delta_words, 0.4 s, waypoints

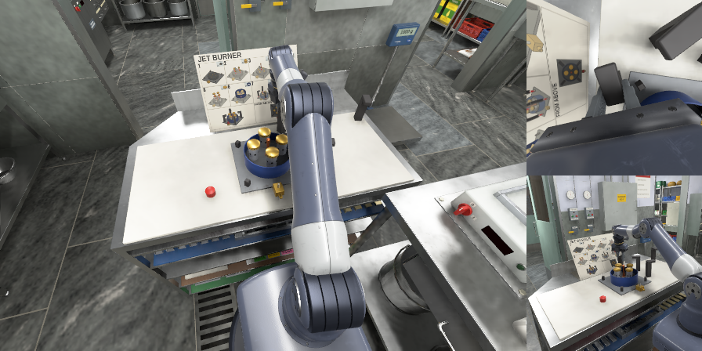R 81 541 740, 11 99 9, 61 0 -79, 30. Base. Head -14 52. Camera 647, 0 79 61, 100 0 0

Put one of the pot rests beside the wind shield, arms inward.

R left 1 up 26 near 2 close 30 B500500500
